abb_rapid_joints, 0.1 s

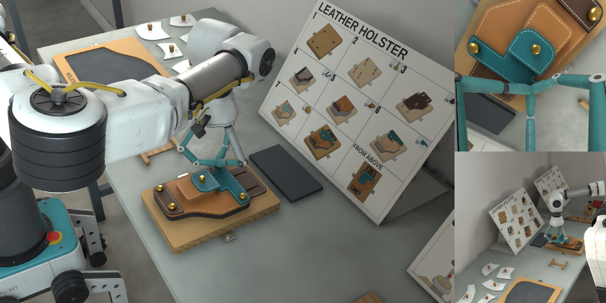R joints 69 83 -72 111 -97 82 108, 427 -385 23, 1 0 -100, -17 99 0, 0, tips 0 -4 163, 5 3 164, -5 4 164. Torso joints 249. Base. Camera 92 -1044 704, 36 67 -64, 88 -47 0
MoveAbsJ [69.4,82.9,-72.0,111.2,-96.9,81.6,108.5], vmax, fine, tool0;
g_MoveTo 0.0;
Set_thumb [0.0,-4.1,163.1];
Set_index [4.5,3.1,164.0];
Set_middle [-4.7,3.5,164.2];
Set_torso [248.5];
Set_base [0.0,0.0,0.0];

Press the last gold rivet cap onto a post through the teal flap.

MoveAbsJ [68.3,82.3,-73.1,110.4,-97.7,80.4,108.3], vmax, fine, tool0;
Set_thumb [0.0,1.3,162.7];
Set_index [-4.2,-2.5,162.1];
Set_middle [4.3,-2.5,162.3];
Set_torso [247.1];
Set_base [0.1,0.1,0.0];
